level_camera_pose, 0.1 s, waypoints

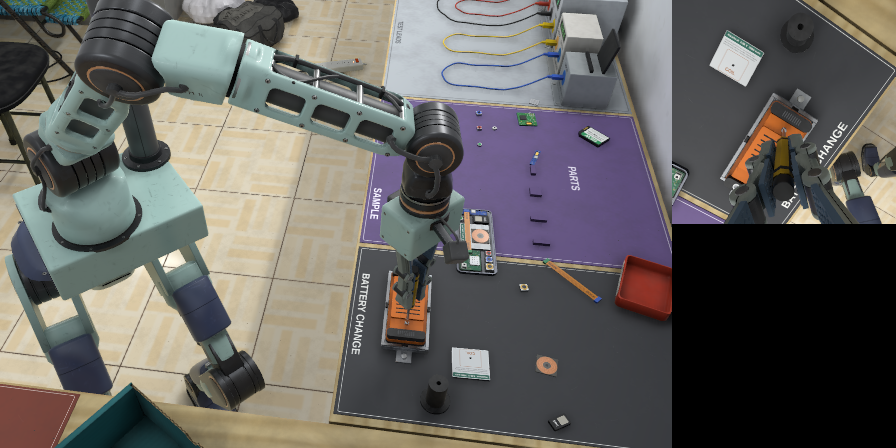R 110 746 591, -1 100 0, -77 -1 -64, 13. Base. Camera 856, 0 72 70, 100 0 0
R527687398499600500423499436013 B500500500

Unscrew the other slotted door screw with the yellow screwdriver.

R528687398499600500423499436000
